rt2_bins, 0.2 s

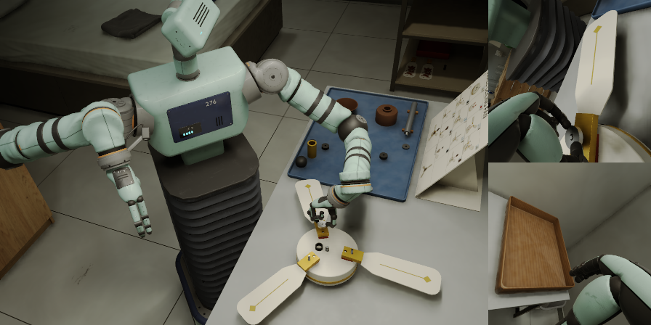R 471 -241 1231, 0 0 -100, 100 0 0, 81, tips 13 -10 103, 18 89 104, 3 90 105. L 419 219 892, 23 -14 -96, 82 56 12, 12, tips 14 -22 91, 14 -55 92, 5 -37 53. Base. Camera 1167 -215 1938, -71 21 -67, 37 92 -10

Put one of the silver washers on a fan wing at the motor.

0 128 128 128 128 128 128 0 128 128 128 128 128 128 128 128 128 128 128 125 128 128 128 255 128 128 128 128 128 128 128 128 128 128 128 128
